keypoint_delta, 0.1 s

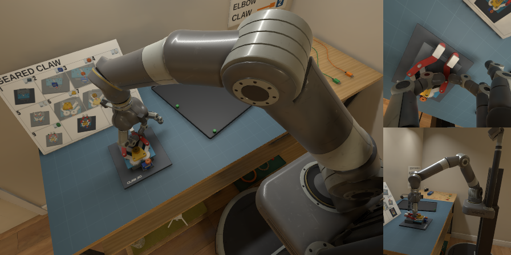R -215 615 425, 2 100 2, 48 -3 88, 6, tips 0 -17 158, 30 95 176, 0 12 161, -30 95 176. Base. Camera 1474, -3 80 60, 100 4 0

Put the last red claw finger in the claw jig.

R500504500502499505496499494t500508496m500487493r500500500 B500500500
